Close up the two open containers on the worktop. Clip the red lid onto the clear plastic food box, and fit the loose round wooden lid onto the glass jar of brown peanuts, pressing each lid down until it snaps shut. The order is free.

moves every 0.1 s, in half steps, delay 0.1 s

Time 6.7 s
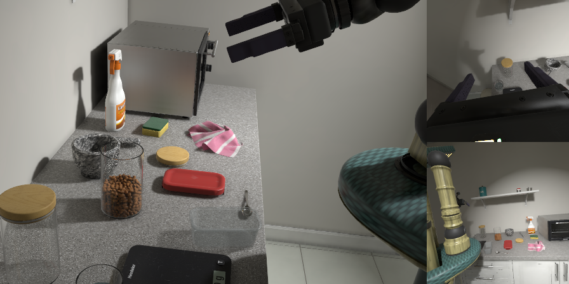C525 R513534408410543501498494600110e625472445

hold
R495508511
R489522528499502498500
R476538546498506493500
R462548561498508491500
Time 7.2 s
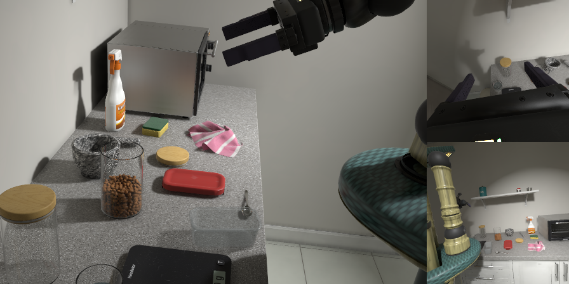C525 R510538413411545502500495600110e622472444

R457556572498506491500
R460556579498506493500
R465556582498508493500
R467554583498508491500
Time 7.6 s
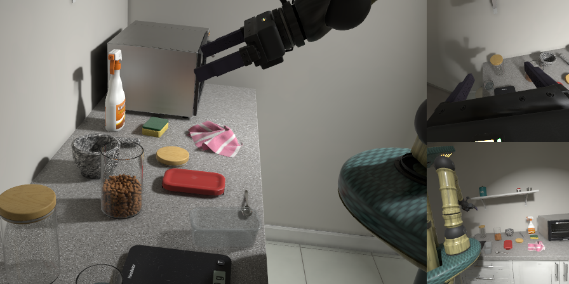C525 R501551430414550506505496600110e611472443

R469554583498506491500
R472554586498506493500
R476554587498508493500
R479552585498508491500
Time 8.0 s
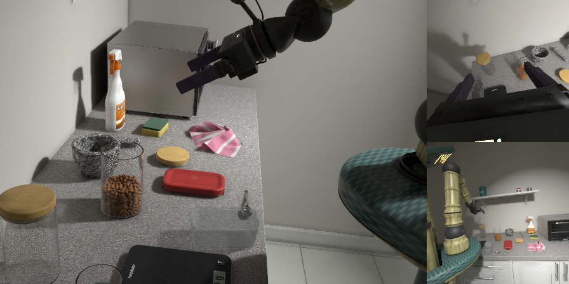C525 R495563449417555510510498599110e599474446

R481552586498506491500
R483552586498506493500
R487550585498506493500
R491552586498508491500e457524572
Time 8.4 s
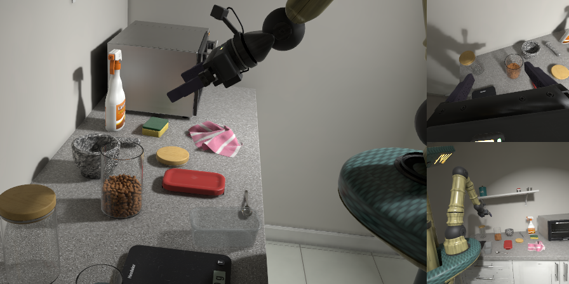C525 R491574468421560512515499599110e587478455

R497556588498508491500e465528582
R503558589498508493500e472530588
R509558587498508493500e480534590
R514560586496508491500e486536591
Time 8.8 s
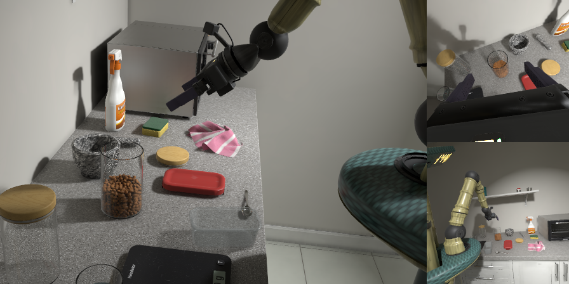C525 R491587487426565516521500598110e581485474

R514564584496508491500e489542592
R513564581498508491500e494548591
R511564581499508489500e492550581
R506562584496508491500e486548565
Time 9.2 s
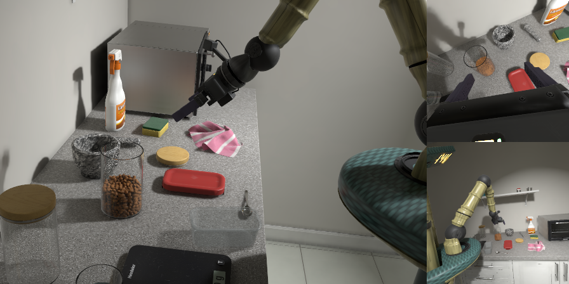C525 R494601505432571519527501596110e579495493

R498562584496508491500e479548552
R491562584498508491500
R489560584498508491500
R488558583498508491500
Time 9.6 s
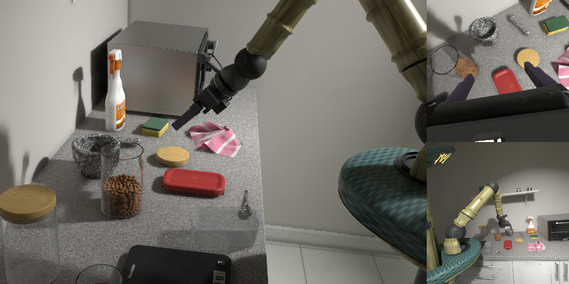C525 R492615524438576520532501595110e574506504

R486556583498508491500
R485556585498508491500
R487556585498508491500
R488556583498508491500
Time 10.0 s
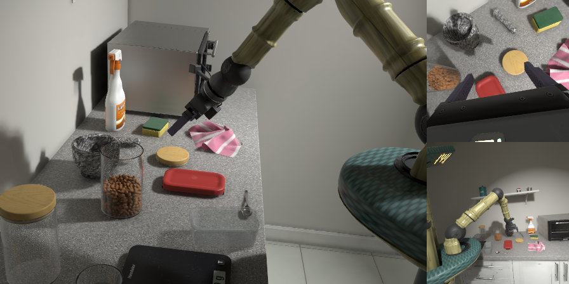C525 R489627543444580522538501593110e568519511

R488552575498508493500
R488544565500506494500
R493534552500504494500
R496522534
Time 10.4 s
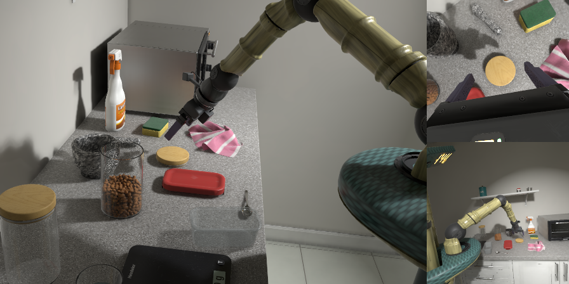C525 R486638557450583523542500591110e562531515

R497512520500502500500
R500504508500502500500
hold
hold
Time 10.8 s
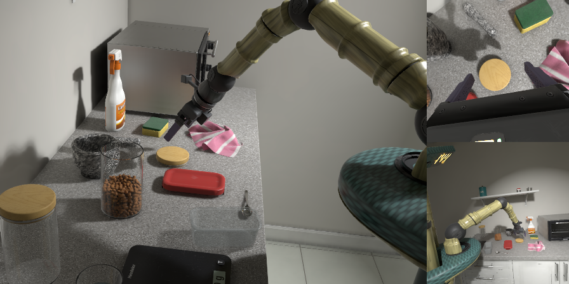C525 R486639560450584523543500590110e561534515

hold
hold
R494514492
R487530484
R484546482
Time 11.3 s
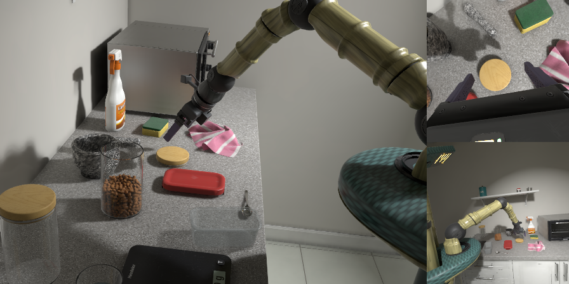C525 R485641558450584523543500590110e560536515

R487554484
R493554488
R497546495
R499534498
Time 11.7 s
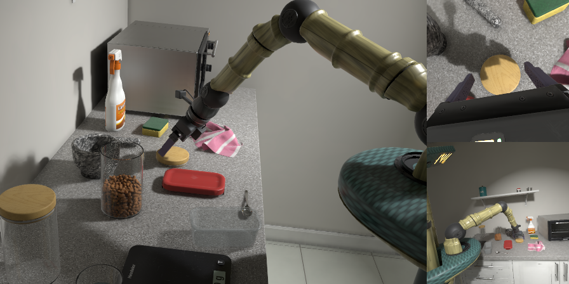C525 R483653556450584523543500590110e556545516

R502524499
R502510500
hold
hold
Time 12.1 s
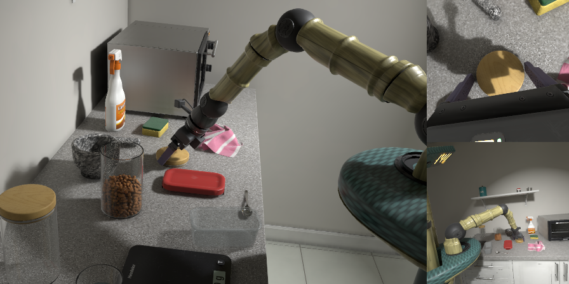C525 R483657556450584523543500590110e556548516

hold
hold
R500500500500500500460
R500500500500500500460
R500500498500500500460
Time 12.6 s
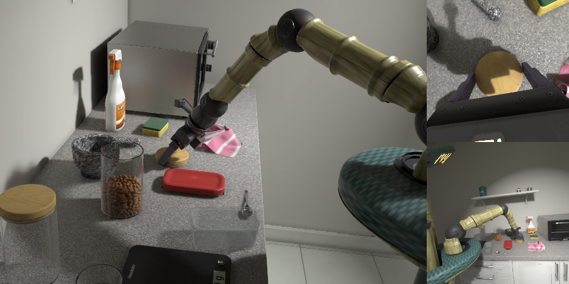C525 R483657556450584523543500590099e556548516

R500500500500500500490
R500496500500500500490
R499476498500500500490
R498452493
R495430478500498500500
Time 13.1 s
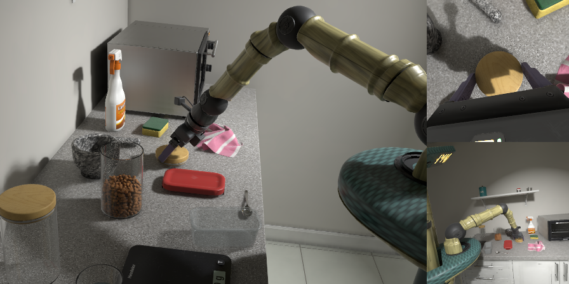C525 R482652555450584523543500590099e556543515

R493416463500494500500
R487410452500492500500
R483414442500490500500
R481422434500490498500
